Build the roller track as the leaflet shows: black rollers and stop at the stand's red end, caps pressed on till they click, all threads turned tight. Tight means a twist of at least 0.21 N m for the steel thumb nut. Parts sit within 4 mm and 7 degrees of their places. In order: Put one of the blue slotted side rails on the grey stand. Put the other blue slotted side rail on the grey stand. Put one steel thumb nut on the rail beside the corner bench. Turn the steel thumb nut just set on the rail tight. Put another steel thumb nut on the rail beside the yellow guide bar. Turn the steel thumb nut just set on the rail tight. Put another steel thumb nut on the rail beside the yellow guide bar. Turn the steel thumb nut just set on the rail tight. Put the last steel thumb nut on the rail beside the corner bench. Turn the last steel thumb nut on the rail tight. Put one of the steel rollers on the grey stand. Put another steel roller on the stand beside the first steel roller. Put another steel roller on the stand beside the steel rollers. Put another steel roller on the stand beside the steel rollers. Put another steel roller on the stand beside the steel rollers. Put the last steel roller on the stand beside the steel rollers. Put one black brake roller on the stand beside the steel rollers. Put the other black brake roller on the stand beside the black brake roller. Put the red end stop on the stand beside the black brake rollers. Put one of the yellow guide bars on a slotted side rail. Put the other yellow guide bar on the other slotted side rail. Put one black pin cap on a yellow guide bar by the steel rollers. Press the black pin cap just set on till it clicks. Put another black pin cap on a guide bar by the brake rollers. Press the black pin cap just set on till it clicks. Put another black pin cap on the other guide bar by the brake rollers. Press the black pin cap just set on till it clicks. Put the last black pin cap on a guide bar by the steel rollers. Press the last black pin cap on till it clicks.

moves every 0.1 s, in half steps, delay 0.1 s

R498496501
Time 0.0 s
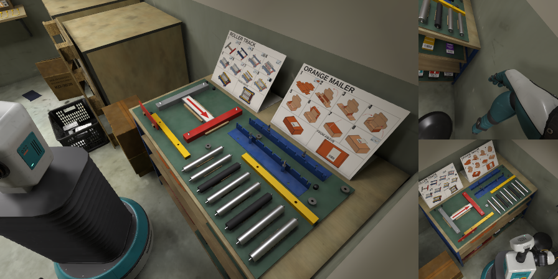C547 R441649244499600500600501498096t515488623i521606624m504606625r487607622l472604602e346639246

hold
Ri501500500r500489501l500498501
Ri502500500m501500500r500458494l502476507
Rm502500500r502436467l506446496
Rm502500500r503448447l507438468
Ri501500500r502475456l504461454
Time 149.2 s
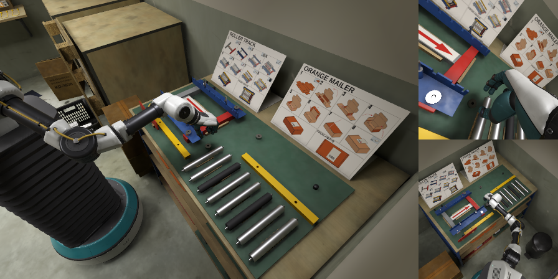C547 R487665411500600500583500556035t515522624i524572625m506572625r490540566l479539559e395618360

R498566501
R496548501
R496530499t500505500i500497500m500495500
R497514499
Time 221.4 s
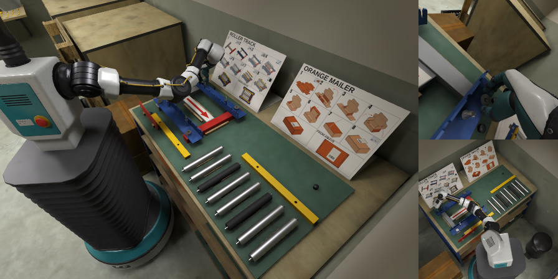C547 R480674528501600500430500572026t512524625i524565626m507565625r490541566l479539560e457630445

R480496491t505508499
R500496481t502509499
R515496476t501508499
R523496478t498502500
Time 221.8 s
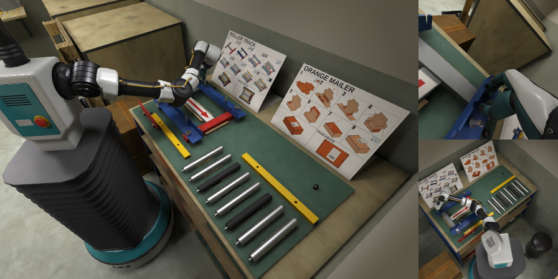C547 R477674526500600500430500572021t518529624i523565626m507565625r490541566l479539560e459630440

R519496494t497498500
R516496510t497496500m499497499
R515498516m499493498
R516496514m499493498
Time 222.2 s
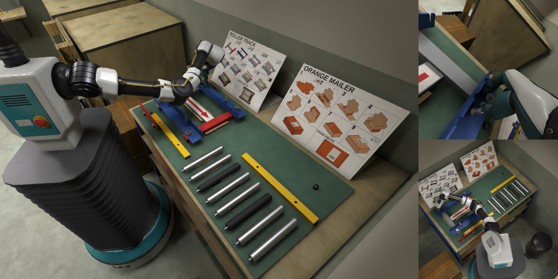C547 R481674525500600500430500571023t516530624i524565626m507571627r490541566l479539560e459629442

R520494509m499493498
R523496508m499495498
R516496514i499494498
R503496520i498491498m500501500
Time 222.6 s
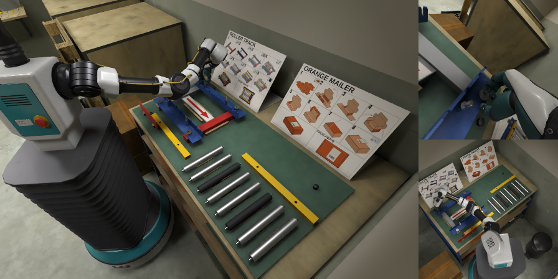C547 R485674529499600500430499572024t515528624i525572627m506563624r490541566l479539560e455628451

R476496519i498491498m501503501
R457494512i499496499
R471494492i500501501
R490494473i501503501
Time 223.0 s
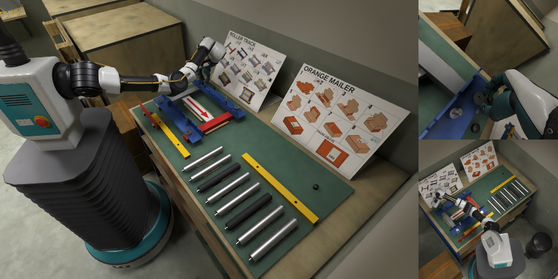C547 R482674533500600500430500572022t514527624i523562624m506565625r490541566l479539560e453629454

R492496468
R484496473t506503500
R471496485t507504500
R465496496t507505500
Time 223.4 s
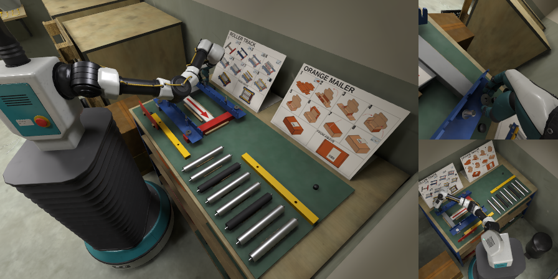C547 R480674528501600500430500572025t511525624i524565625m507565625r490541566l479539560e457630445

R478496490t506508500
R500496481t502509499
R515496476t500507499
R521496478t497501500
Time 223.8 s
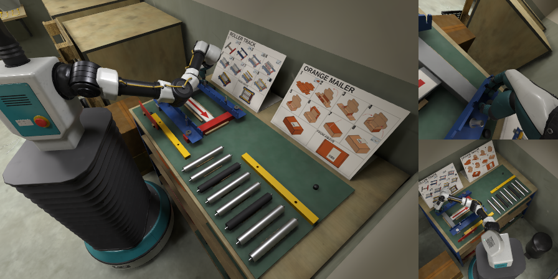C547 R477674526500600500430500572021t519530625i523565625m507565625r490541566l479539560e459630440

R519496494t497497500
R517496510
R515498516t498497500m499493499
R516496514t499499500
